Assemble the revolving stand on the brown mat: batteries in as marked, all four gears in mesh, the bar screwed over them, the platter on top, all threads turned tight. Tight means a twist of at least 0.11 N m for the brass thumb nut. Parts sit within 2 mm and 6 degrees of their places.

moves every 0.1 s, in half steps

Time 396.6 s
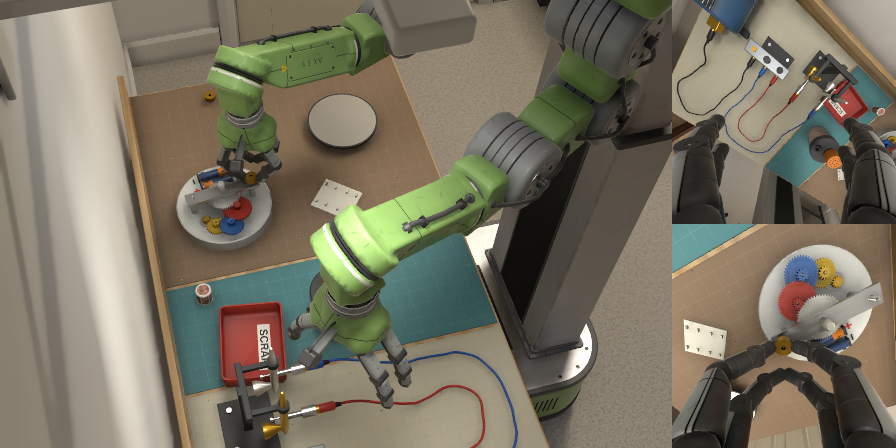C556 R469815489501600509401500512017t518484646i518516646m482506647r482495647e529768528 L509769378500600500421500562126t518574647i518426647m482426647r482574647e560733430

Rt500496498i500503499
Rt500495499i500503499e498494499
Rt500495501i500504500
Ri500505501
hold
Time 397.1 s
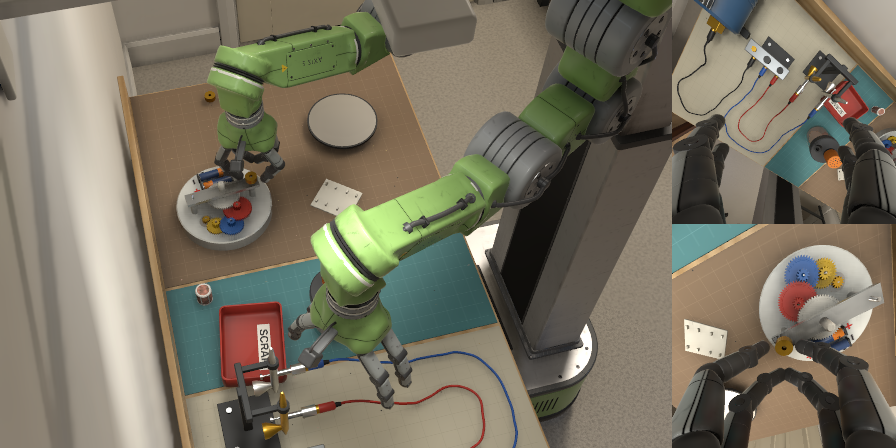C556 R469815489501600509401500511028t518477646i518521646m482506647r482495647e529768528 L509769378500600500421500562126t518574647i518426647m482426647r482574647e560733430

hold
hold
R495498502499454502500
R487498499499406502500
R486500497500388500500
R489500496500388500500
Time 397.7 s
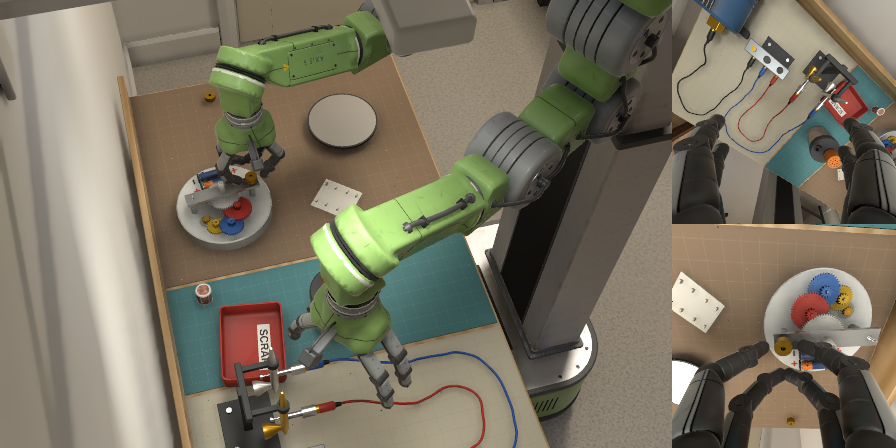C556 R467815488497600508405500467030t518477646i518523647m482506647r482495647e530768529 L509769378500600500421500562126t518574647i518426647m482426647r482574647e560733430

R490498492500386500500
R493498491500386500500
R495498490500386500500
R496498488497386501500
R501498487497386501500
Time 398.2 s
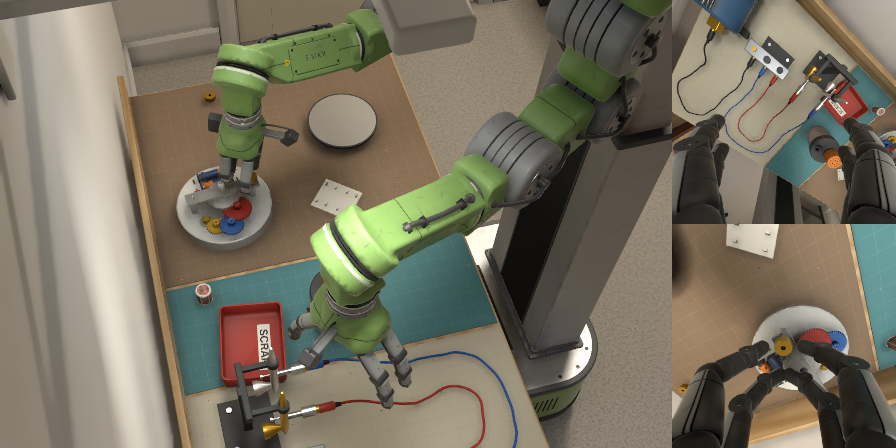C556 R464815484491600500494500400030t518477646i518523647m482506647r482495647e531767530 L509769378500600500421500562126t518574647i518426647m482426647r482574647e560733430

R505500487500386500500
R507500488500388500500
R511498489499388502500
R514498492499386502500
R515498495500386500500
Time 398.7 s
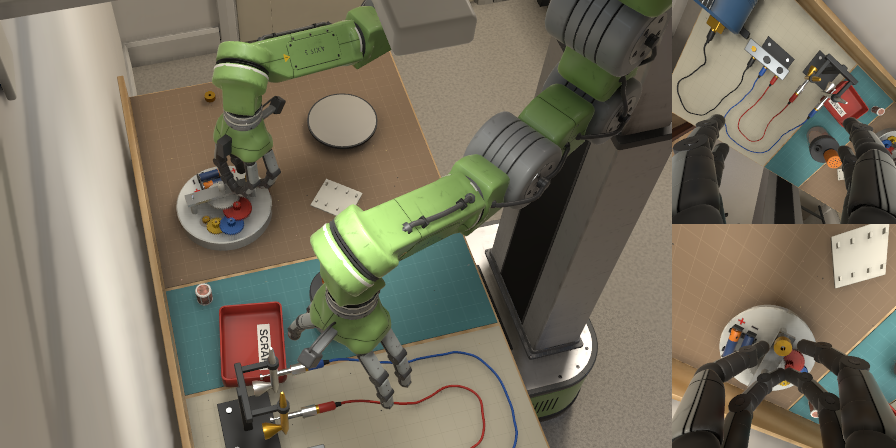C556 R466815481494600493578500437030t518477646i518523647m482506647r482495647e531766530 L509769378500600500421500562126t518574647i518426647m482426647r482574647e560733430

R516498498500388500500
R517500500500386500500
R516500504499386502500
R514498508499386502500
R515498510500386500500
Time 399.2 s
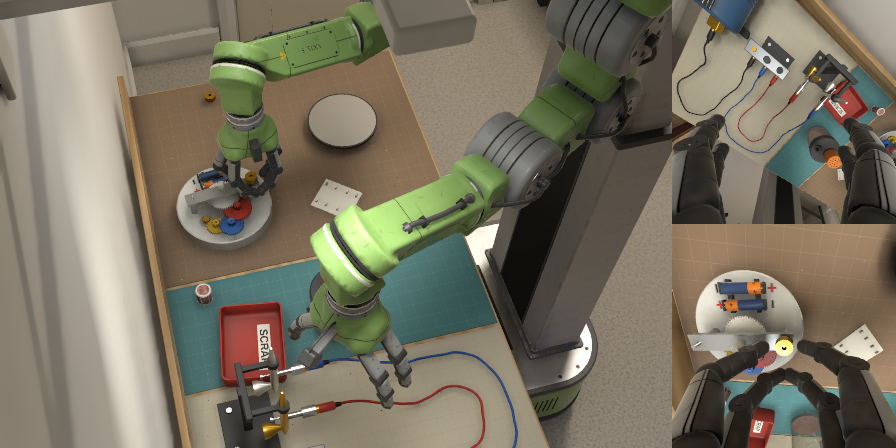C556 R470815480503600492593501537030t518477646i518523647m482506647r482495647e531763530 L509769378500600500421500562126t518574647i518426647m482426647r482574647e560733430

R514500514500386500500
R509498514500388500500
R507498516500386500500
R504500517500386500500
R502500518500386500500
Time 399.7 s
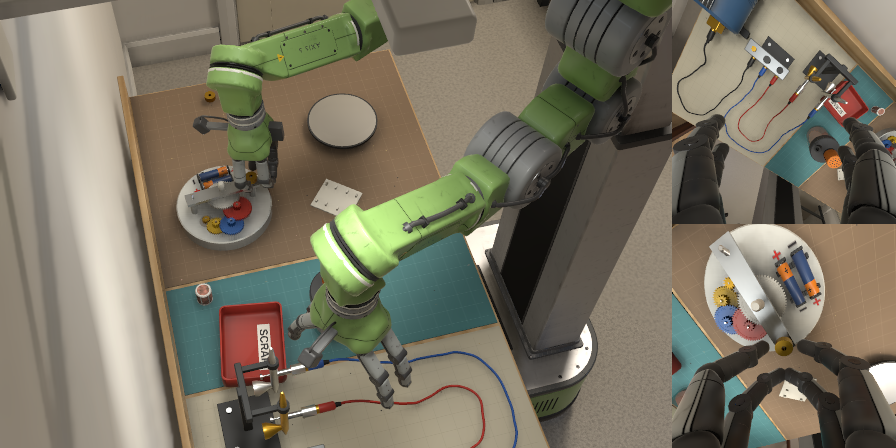C556 R473815484509600499512500599030t518477646i518523647m482506647r482495647e530759529 L509769378500600500421500562126t518574647i518426647m482426647r482574647e560733430

R497498518500386500500
R495498517500386500500
R492498514499386502500
R489498511499394502500
R493500506500434500500
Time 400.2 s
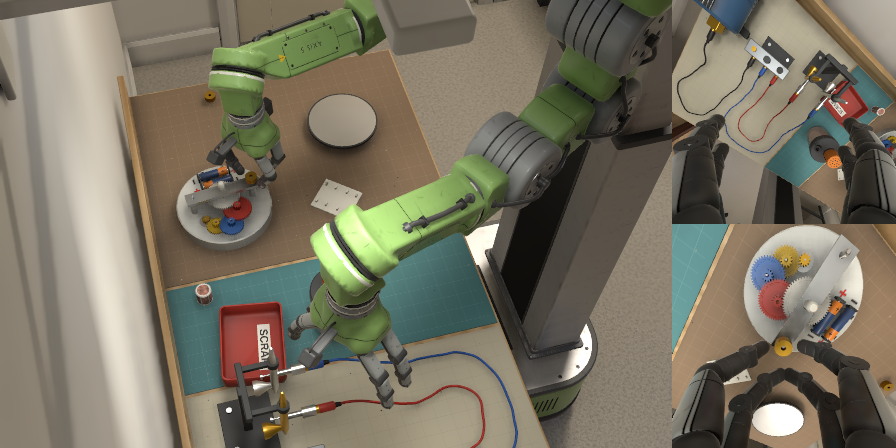C556 R471815488504600507414500551030t518477646i518523647m482506647r482495647e531754529 L509769378500600500421500562126t518574647i518426647m482426647r482574647e560733430

R499498504500476500500
R501498503
hold
Rt500502500i500497500m500498500r500501500
Rt500504500i500495500m500499500r500499500
Rt500504500m500499500
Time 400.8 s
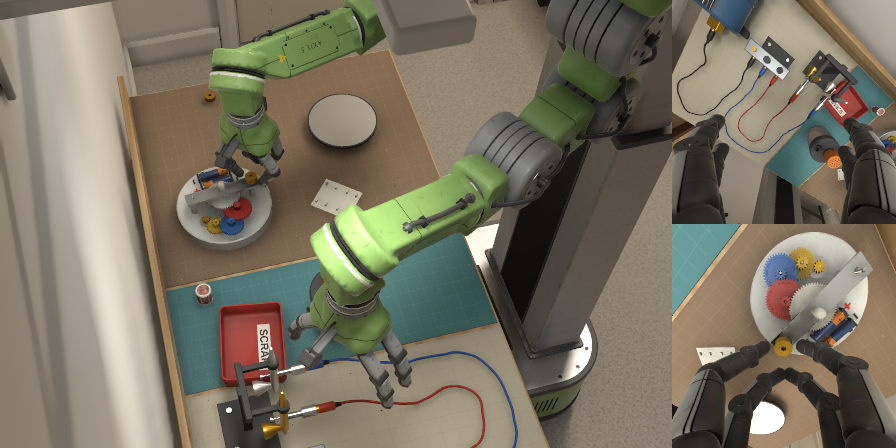C556 R470815488503600508409500542026t518478646i518521647m482507648r482494647e531754529 L509769378500600500421500562126t518574647i518426647m482426647r482574647e560733430

Rt500504500i500495500r500501499
Rt500504500i500495500
Rt500504500i500495500
Rt500504500i500500499m500498499r500502499
Rt500502500i500496499m500495498r500504498
Rt500506498i500489496m500488495r500511495
Rt500510496i500482493m500481491r500518491
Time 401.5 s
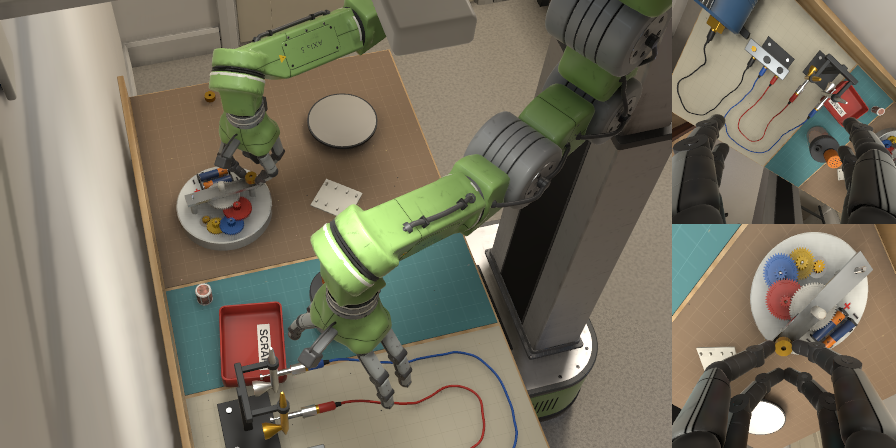C556 R470815488503600508409500542016t518484647i518516647m482506647r482493647e531754529 L509769378500600500421500562126t518574647i518426647m482426647r482574647e560733430

R502500501500508500500t500512495i500480492m500480490r500520490
R507498498500548500500t500512495m500480490r500520490
R510498495500590500500r500520490
R512498492498608499500
R509498488498614499500
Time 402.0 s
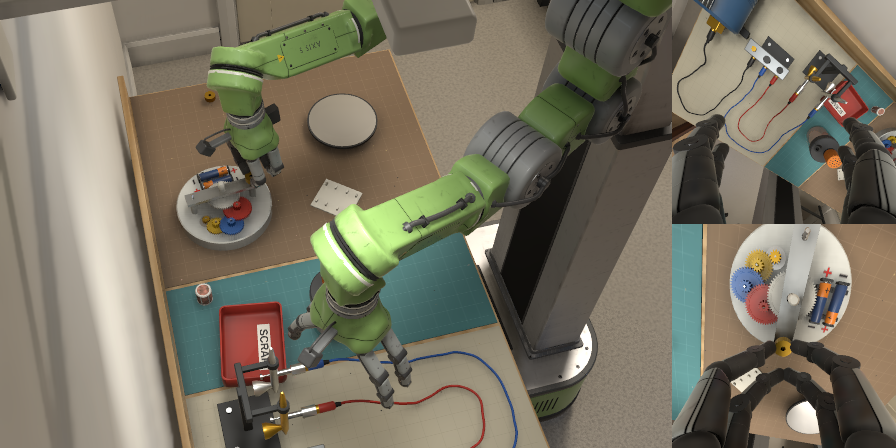C556 R472815486508600503454500589014t518485646i518514646m482504647r482494647e530756529 L509769378500600500421500562126t518574647i518426647m482426647r482574647e560733430

R505498487500614500500
R503498486500614500500
R501498487500614500500
R496498488500614500500
R494498489500614500500
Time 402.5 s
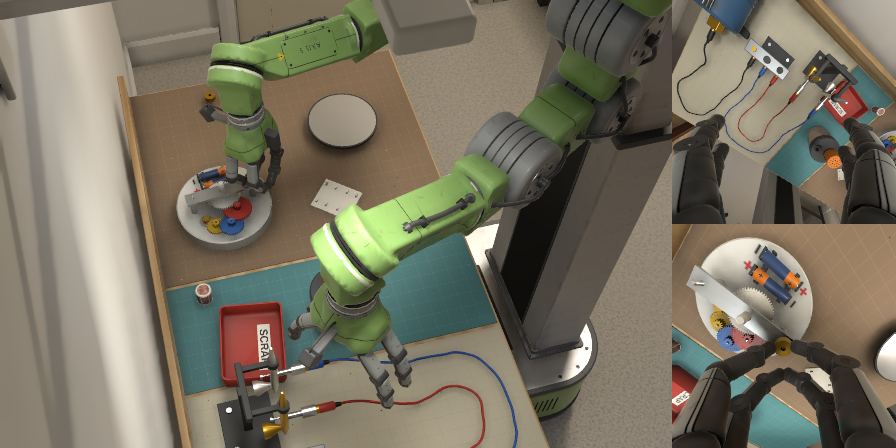C556 R472815482507600495556500583014t518485646i518514646m482504647r482494647e530761530 L509769378500600500421500562126t518574647i518426647m482426647r482574647e560733430

R490498492500614500500
R488498493500614500500
R486498497500614500500
R487498501500614500500
R486498503500614500500
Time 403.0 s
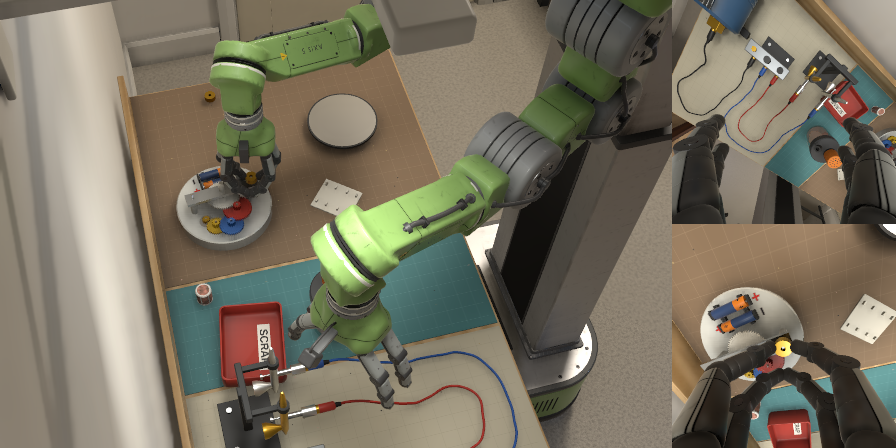C556 R468815480500600491600500491014t518485646i518514646m482504647r482494647e531765530 L509769378500600500421500562126t518574647i518426647m482426647r482574647e560733430

R487498506500614500500
R487498510500614500500
R489498513500614500500
R492498514500612500500
R496498516500614500500
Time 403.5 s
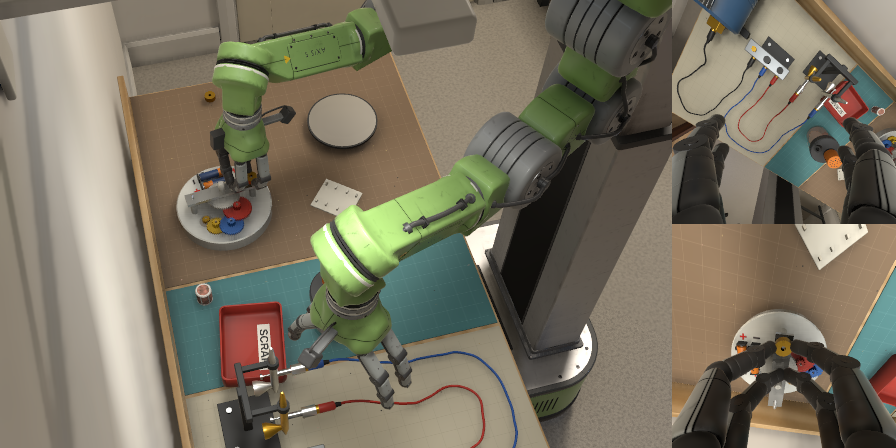C556 R465815483492600496540500408014t518485646i518515646m482504647r482494647e531767530 L509769378500600500421500562126t518574647i518426647m482426647r482574647e560733430

R497498518500614500500
R502498518501614498500
R504498517501614498500
R509498516500614500500
R511498515500612500500
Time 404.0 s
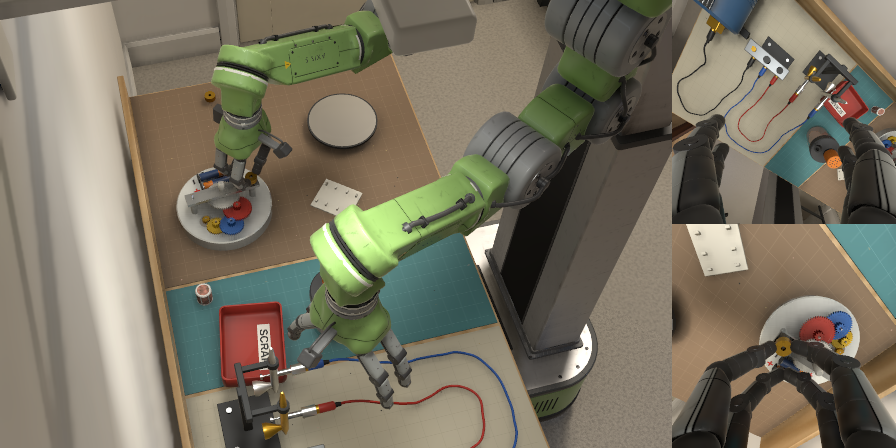C556 R465816487493600505439499421014t518485646i518515646m482504647r482494647e531768529 L509769378500600500421500562126t518574647i518426647m482426647r482574647e560733430

R513498511500612500500
R515498510501614498500
R517498507501614498500
R516498504500606500500
R512498502500566500500
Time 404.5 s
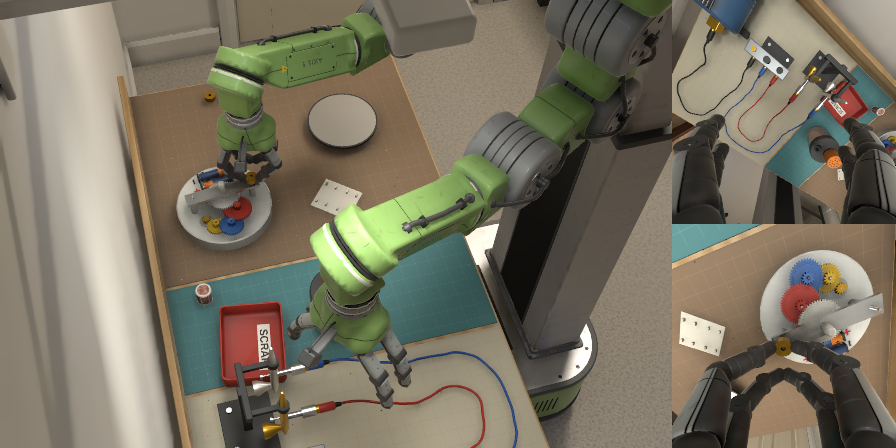C556 R469816488500600509400500503014t518485646i518515646m482504647r482494647e530768528 L509769378500600500421500562126t518574647i518426647m482426647r482574647e560733430

R506498502500524500500
hold
Rt501510496i499484494m500483491r500517492
Rt500493500i500503499m500486493r500515493
Rt500494499
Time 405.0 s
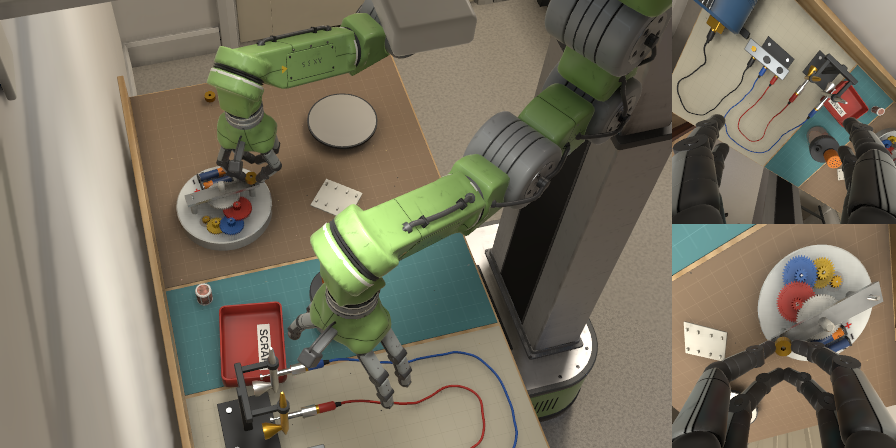C556 R469816488501600509401500513017t518483646i518516646m482505647r482494647e529768528 L509769378500600500421500562126t518574647i518426647m482426647r482574647e560733430

Ri500503499
Rt500495500i500503499r500515493
Rt500498501i500505500
Ri500505501
hold
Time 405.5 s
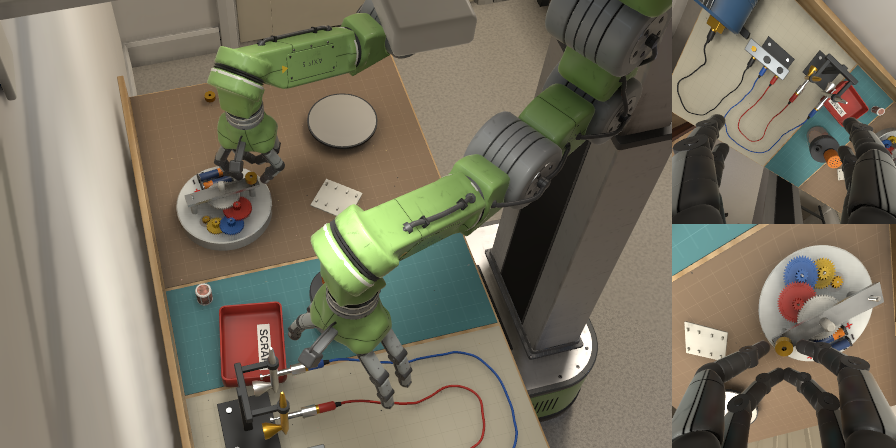C556 R469815488501600509401500513029t518477646i518522646m482505647r482494647e529768528 L509769378500600500421500562126t518574647i518426647m482426647r482574647e560733430

hold
hold
hold
R495498502498452499500
R489498502498406499500
R486500499499388502500
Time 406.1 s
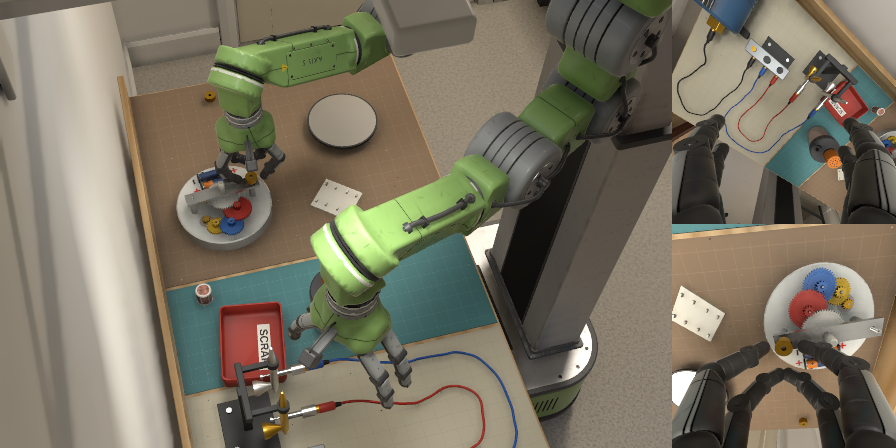C556 R467815488498600508405500469029t518478646i518523646m482505647r482494647e530768528 L509769378500600500421500562126t518574647i518426647m482426647r482574647e560733430

R487500495499386502500
R490498492500386500500
R493498491500386500500
R494498489499386502500
R496498488499388502500
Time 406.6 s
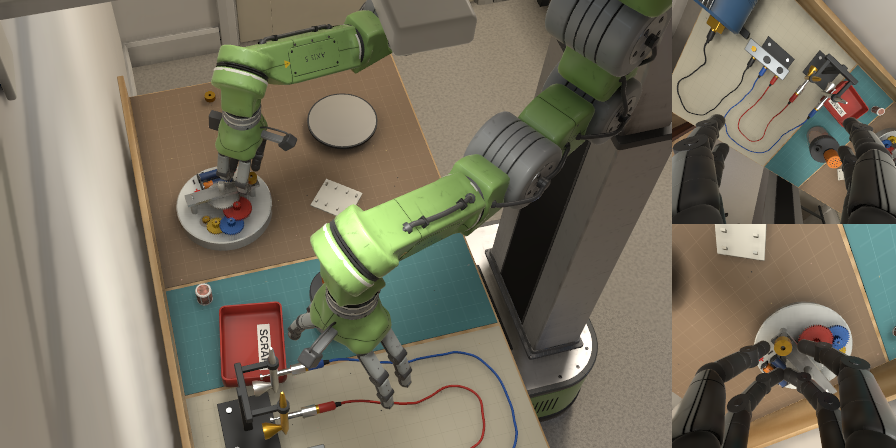C556 R464816485491600502482500402029t518478646i518523646m482505647r482494647e531768529 L509769378500600500421500562126t518574647i518426647m482426647r482574647e560733430

R501498487500388500500
R505498487500386500500
R507498488497386501500
R511500489498388499500
R514500492500386500500
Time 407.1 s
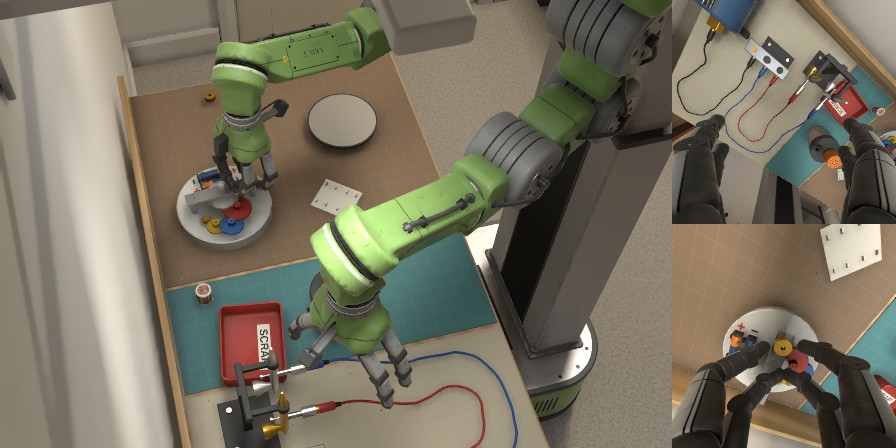C556 R466816481494600494569499428029t518478646i518523646m482505647r482494647e531767530 L509769378500600500421500562126t518574647i518426647m482426647r482574647e560733430

R515498495499386502500
R515498499499386502500
R517498500500386500500
R516498504500386500500
R516500508500386500500
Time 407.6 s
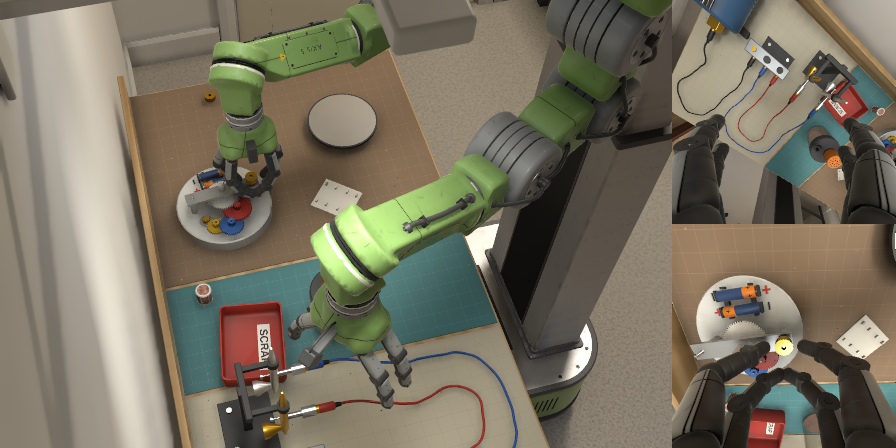C556 R470815480502600492596500526029t518478646i518523646m482505647r482494647e530764530 L509769378500600500421500562126t518574647i518426647m482426647r482574647e560733430

R515500510500386500500
R513498511498386499500
R509498514497386501500
R508500518499388502500
R505500519500388500500
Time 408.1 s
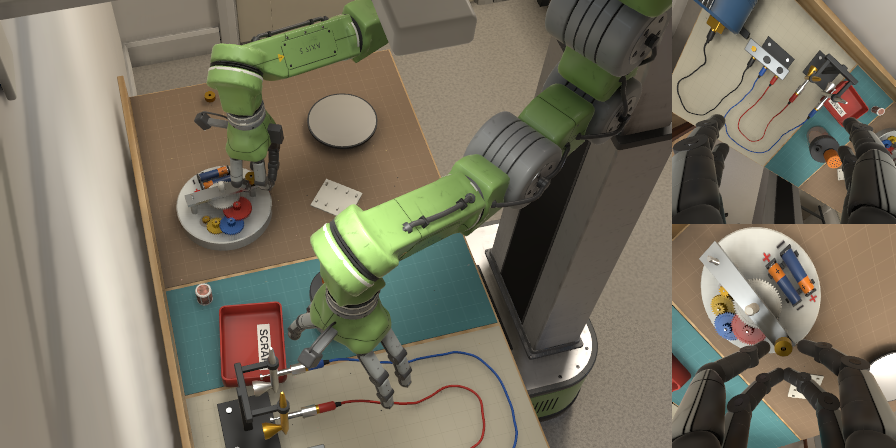C556 R473816483508600497524501597029t518478646i518523646m482505647r482494647e530761530 L509769378500600500421500562126t518574647i518426647m482426647r482574647e560733430

R502498518500386500500
R497498518500386500500
R494498515499386502500
R492500514499386502500
R491500512500394500500
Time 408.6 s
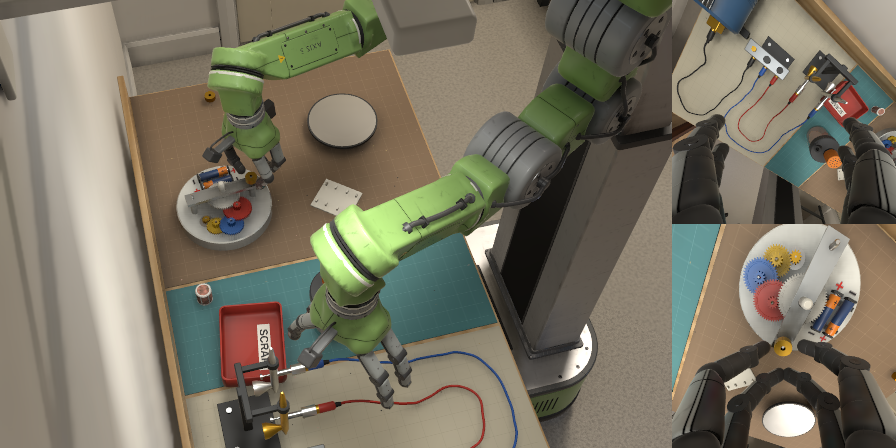C556 R471816487506600506426500568029t518478646i518523646m482505647r482494647e530756529 L509769378500600500421500562126t518574647i518426647m482426647r482574647e560733430

R495498509500434500500
R499498504500476500500
hold
hold
Rt500502500i500497500m500499500r500502500
Rt500504500i500495500m500500499r500501500
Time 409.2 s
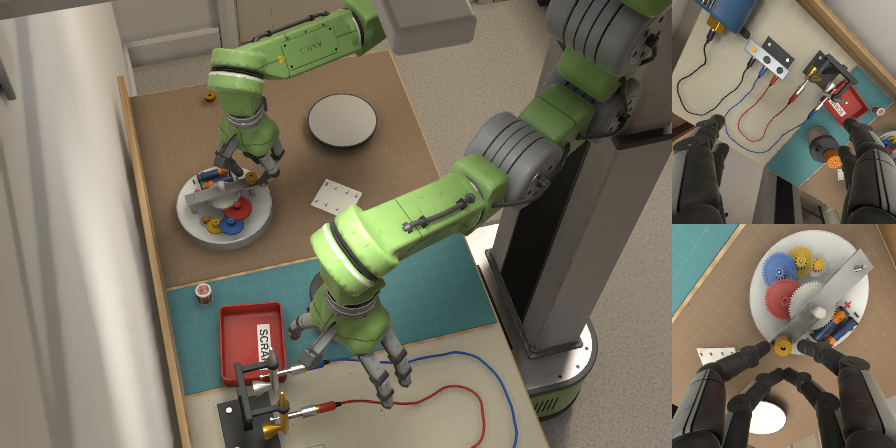C556 R470816488504600508410500543027t518479646i518522647m482506648r482493648e530755529 L509769378500600500421500562126t518574647i518426647m482426647r482574647e560733430

Rt500504500m500500499
Rt500504500i500495500m500499499
Rt500504500i500495500
Rt500504500i500495500r500502499
Rt500505500i500495500
Rt500503499i500495498m500494497r500507497
Rt500507497i500489495m500487494r500514494
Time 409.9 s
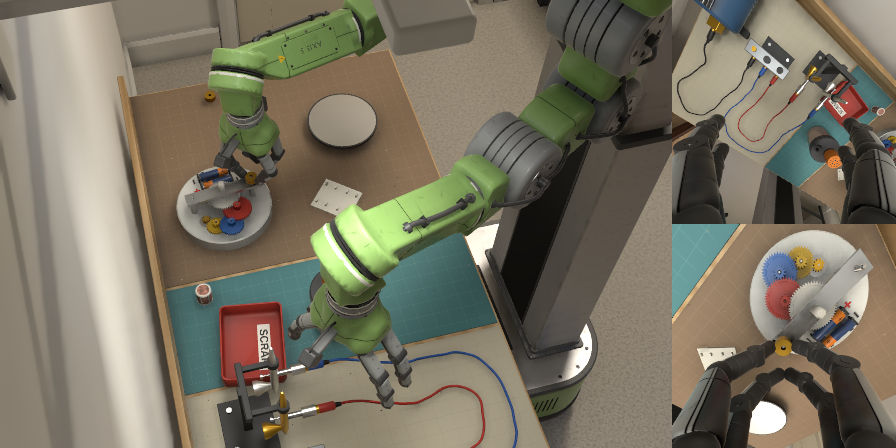C556 R470815488504600508410500543016t518484647i518516647m482507647r482493647e530755529 L509769378500600500421500562126t518574647i518426647m482426647r482574647e560733430

R501500503500508500500t500512495i500482492m500481490r500520490
R507500498500548500500t500512495i500482492m500480490r500520490
R513498494500590500500t501512495
R512498492500610500500
R509498488500612500500
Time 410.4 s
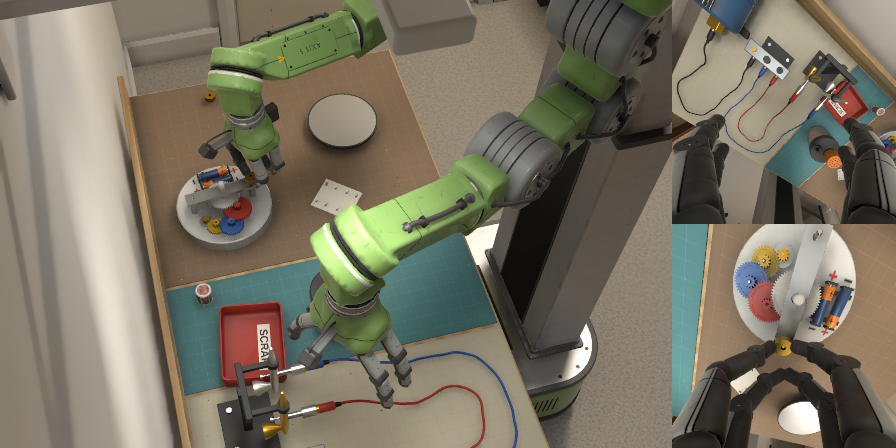C556 R472816487508600504447500585013t519485646i518514646m482506647r482495647e530757529 L509769378500600500421500562126t518574647i518426647m482426647r482574647e560733430

R505498487500614500500t500512495
R503498486500614500500
R499498487500614500500
R496498488500614500500
R494498489500614500500
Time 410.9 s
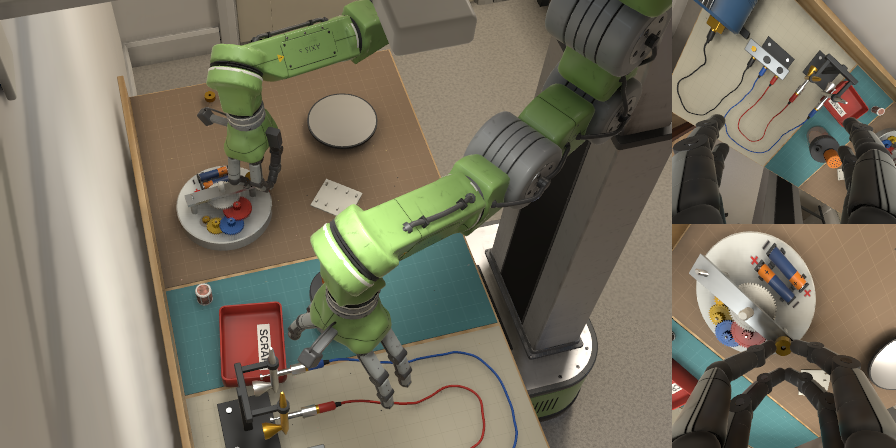C556 R472816482508600496548500588013t518485646i518514646m482506647r482495647e530762530 L509769378500600500421500562126t518574647i518426647m482426647r482574647e560733430

R491498490500614500500
R488498493500614500500
R487498495500614500500
R486498499500614500500
R484498502500614500500
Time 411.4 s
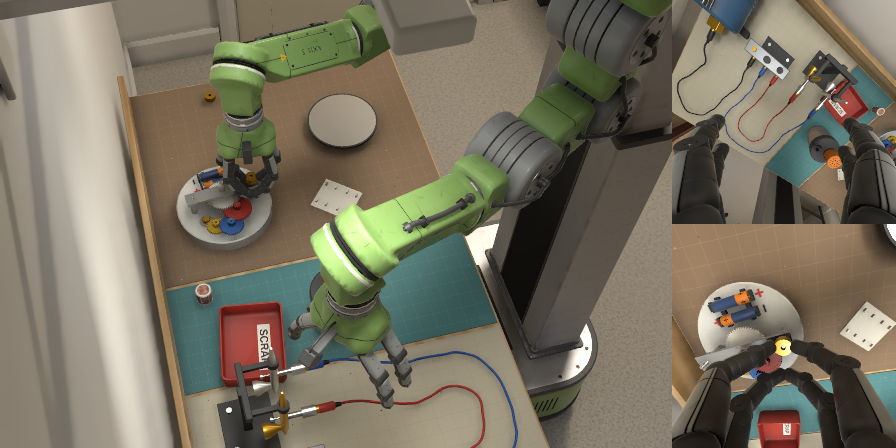C556 R469816480501600491599500511013t518485646i518514646m482506647r482495647e531765530 L509769378500600500421500562126t518574647i518426647m482426647r482574647e560733430

R486498508500614500500
R487498510500614500500
R489498513500614500500
R490498513500614500500
R493498517500614500500
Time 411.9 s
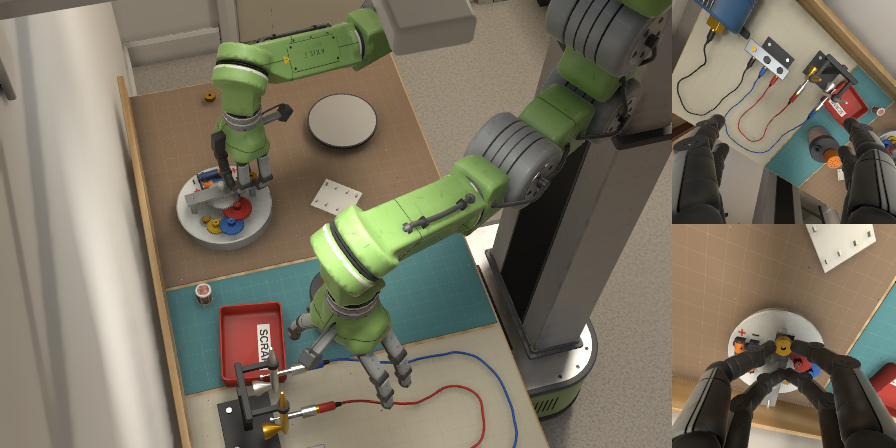C556 R465816482493600495558500418013t518485646i518515646m482506647r482495647e531767530 L509769378500600500421500562126t518574647i518426647m482426647r482574647e560733430

R497498518500614500500
R502498518500614500500
R504498517501614498500
R506498517501614498500
R511498515500614500500
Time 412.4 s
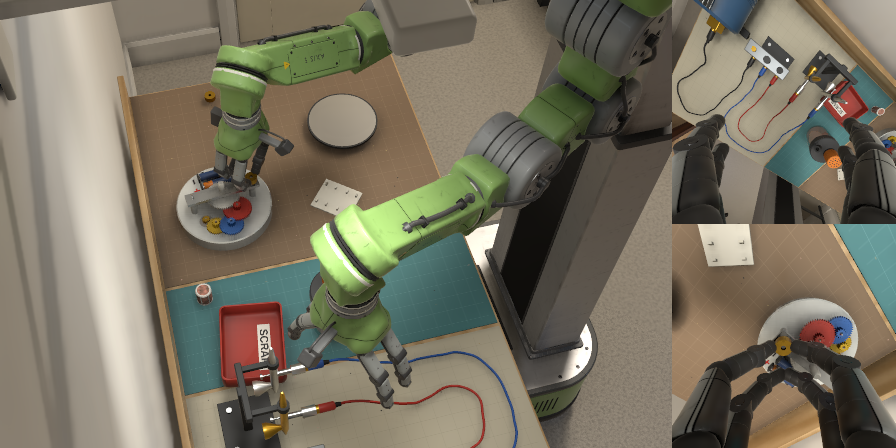C556 R465816487493600505447500415013t518485646i518515646m482506647r482495647e530768529 L509769378500600500421500562126t518574647i518426647m482426647r482574647e560733430

R514498514500614500500
R515498510500614500500
R517498507500614500500
R516498504500606500500
R509498504498566499500
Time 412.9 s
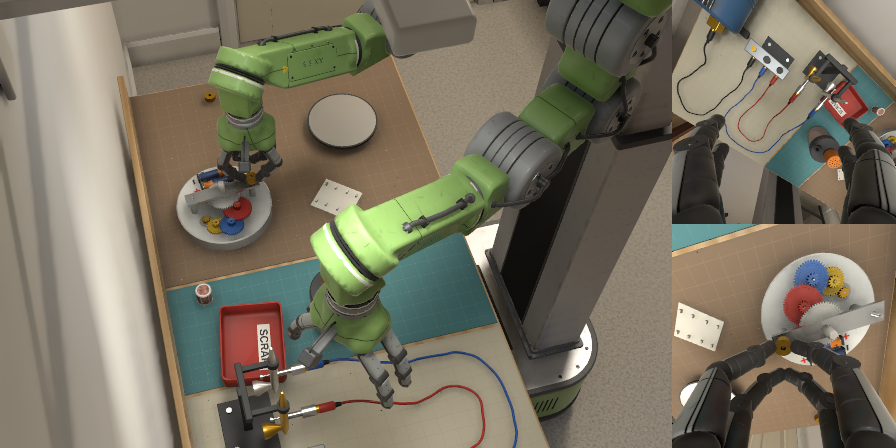C556 R469816489500600509400500504013t518485646i518515646m482506647r482495647e530769528 L509769378500600500421500562126t518574647i518426647m482426647r482574647e560733430

R504498501500524500500i501483493
R501498503500504500500i501483493
R501498503i501483493
Rt500493500i500503500
Rt500494499i500503499
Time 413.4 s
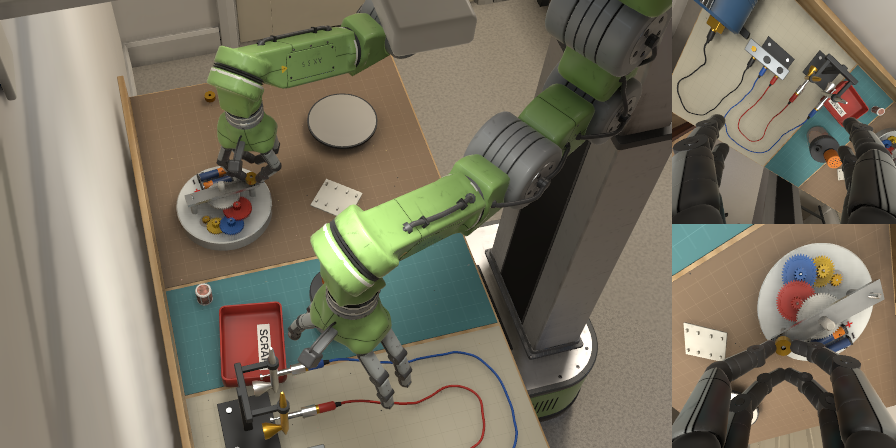C556 R469816489501600508401500514014t518485646i518515646m482506647r482495647e529769528 L509769378500600500421500562126t518574647i518426647m482426647r482574647e560733430

hold
Rt500495500i500503499
Rt500497501i500505501
Rt500499501i500506501
Rt500500501
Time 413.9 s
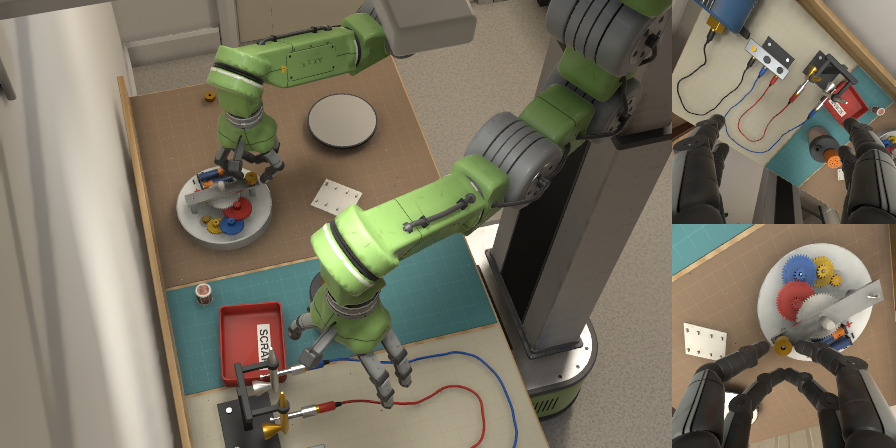C556 R469816489501600508401500514028t518477646i518521646m482506647r482495647e529769528 L509769378500600500421500562126t518574647i518426647m482426647r482574647e560733430

hold
hold
hold
R495498502500454500500
R489498500500406500500
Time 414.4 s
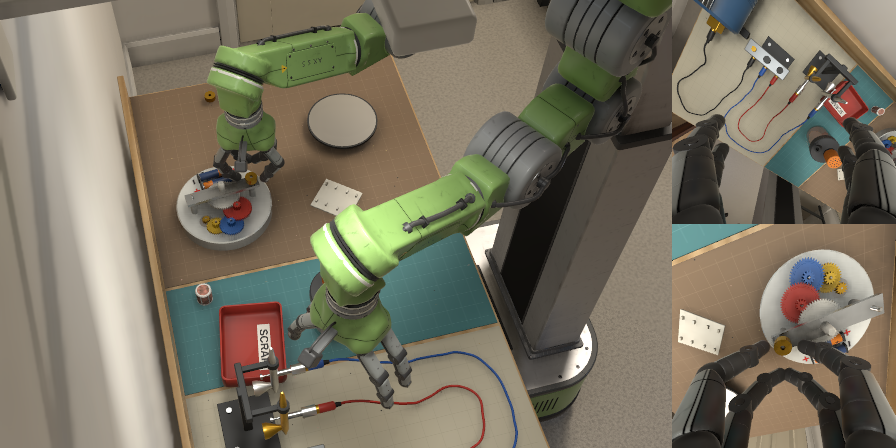C556 R468816489500600509400500501030t518477647i518523646m482506647r482495647e529769528 L509769378500600500421500562126t518574647i518426647m482426647r482574647e560733430

R488498498500388500500
R489500496500388500500
R488498493499388502500
R490498492499390502500
R495498490500390500500
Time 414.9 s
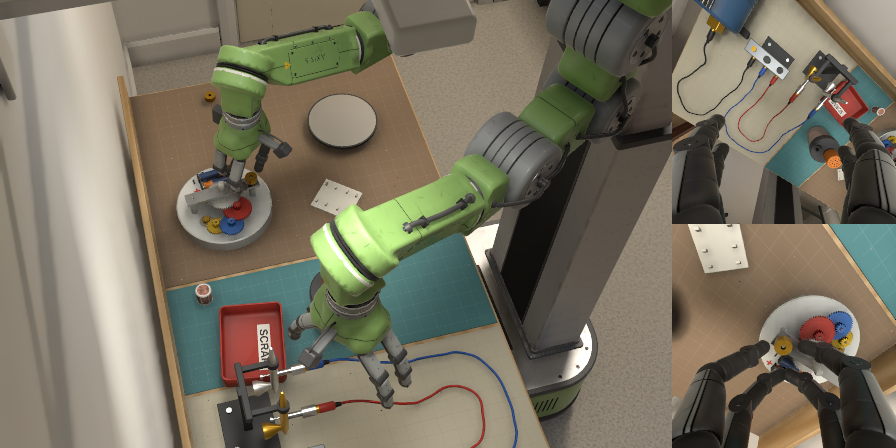C556 R465816486492600504458500409030t518477647i518523646m482506647r482495647e530768529 L509769378500600500421500562126t518574647i518426647m482426647r482574647e560733430

R498500489500388500500
R499498487498388499500
R502498488500388500500
R507498488499388502500
R511500489500388500500
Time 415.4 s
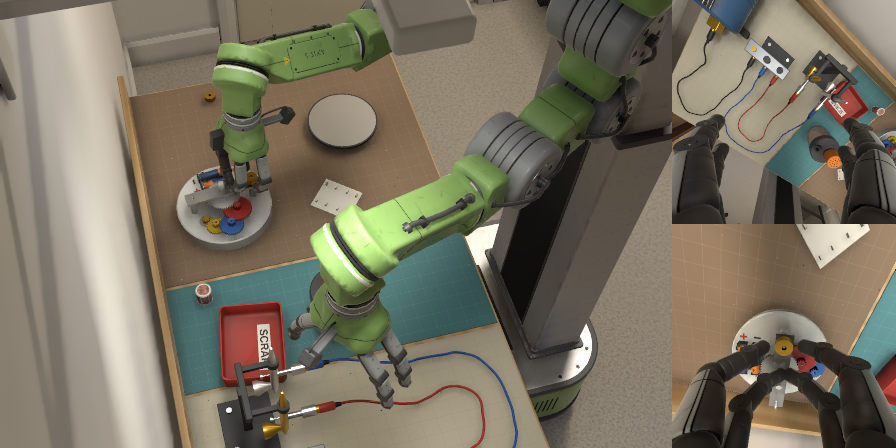C556 R465816482492600496549500413030t518477647i518523646m482506647r482495647e531767530 L509769378500600500421500562126t518574647i518426647m482426647r482574647e560733430

R512498492500390500500
R515498495500390500500
R517498496498388499500
R515498499498388499500
R516500504500388500500
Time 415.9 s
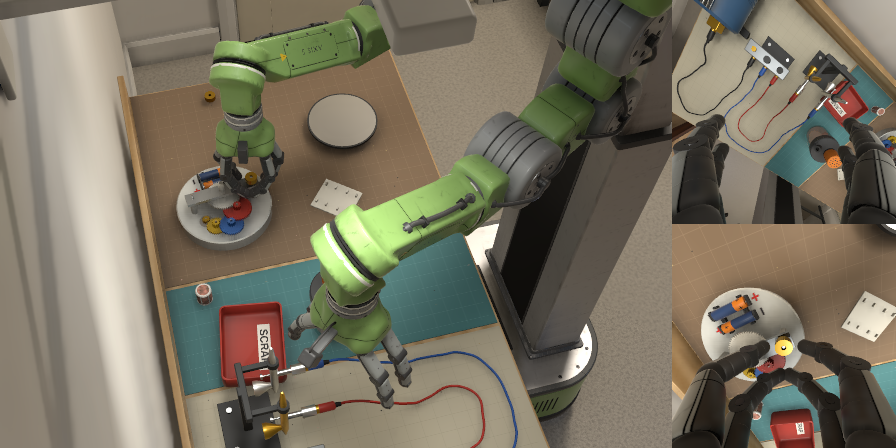C556 R469816480501600491600500509030t518477647i518523646m482506647r482495647e531766530 L509769378500600500421500562126t518574647i518426647m482426647r482574647e560733430

R517500507499388502500
R516498508499388502500
R515498512500388500500
R510498513500388500500
R507500516500388500500
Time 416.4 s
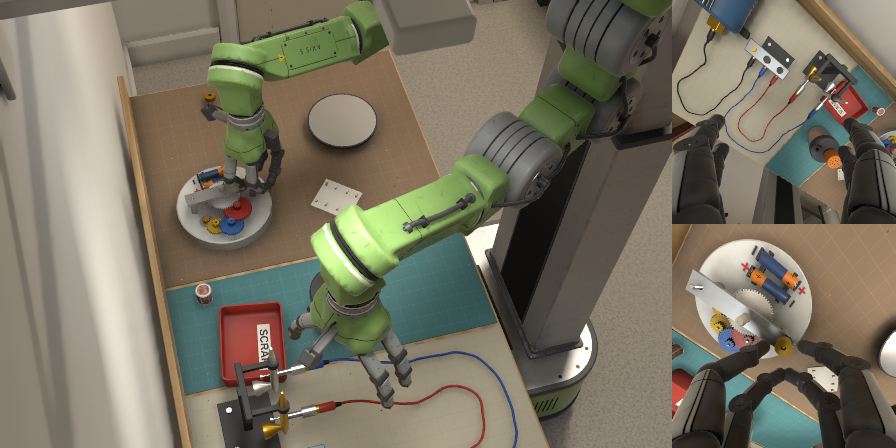C556 R472816482508600496542500591030t518477647i518523646m482506647r482495647e530762530 L509769378500600500421500562126t518574647i518426647m482426647r482574647e560733430

R506500517500390500500
R504498517500396500500
R502498511500434500500
R502500505500476500500
R501498503e498490499 Le498502499
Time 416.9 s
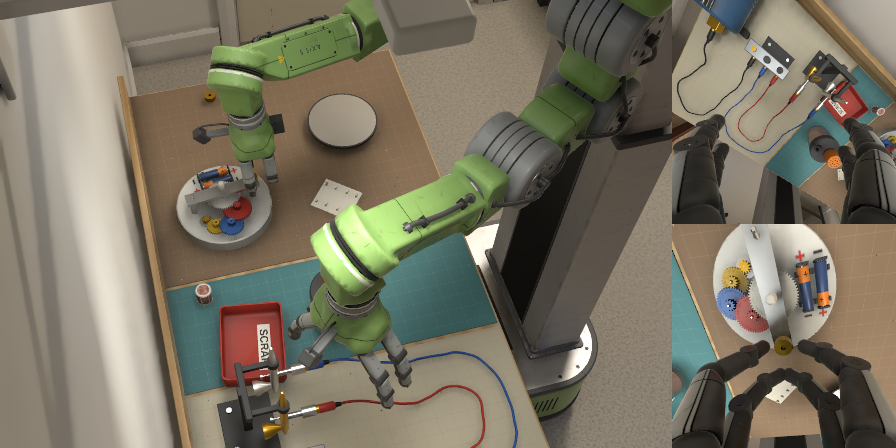C556 R473816485509600502482500598030t518477647i518523646m482506647r482495647e530759529 L509769378500600500421500562126t518574647i518426647m482426647r482574647e560733430

hold
hold
Rt500503500i500498500m500499500r500501500
Rt500505500i500496500r500499500
Rt500505500m500499500
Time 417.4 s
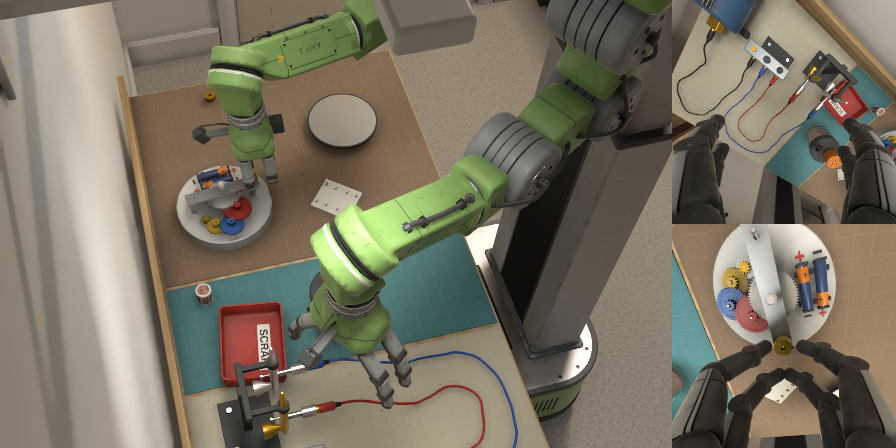C556 R473816485508600502483500598024t518481647i518521646m482507647r482493648e530758529 L509769378500600500421500562126t518574647i518426647m482426647r482574647e560733430

Rt500505500i500496500r500501499
Rt500505500i500496500
Rt500505500i500496500
Rt500500499i500496500
Ri500496500r500502499
Rt500514495i500484494m500482491r500518491
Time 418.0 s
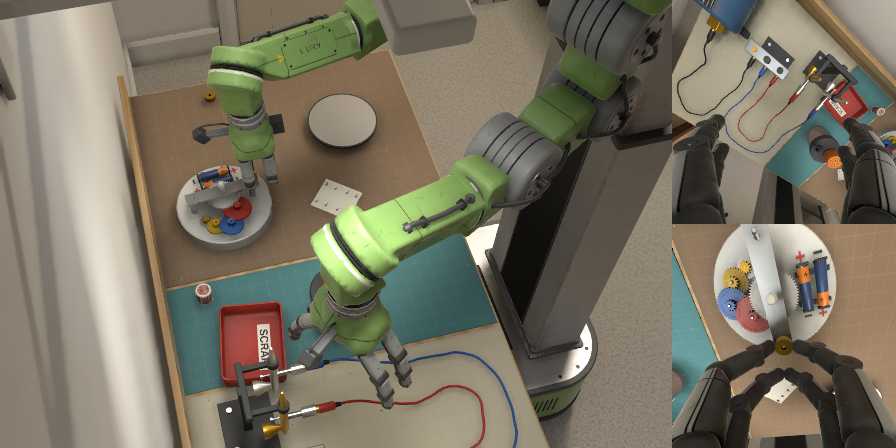C556 R473816485508600502483500598017t518483647i518516647m482507647r482493647e530758529 L509769378500600500421500562126t518574647i518426647m482426647r482574647e560733430

R502500501500508500500t500526488i500470484m500467479r500533479
R500500496500546500500t500524489i500473485m500469480r500530481
R499498491500588500500t500518492i500478490m500475486r500524486
R498498489500608500500t500521490i500474486m500472482r500528482
R495498490500612500500t500524488i500470483m500468478r500532478
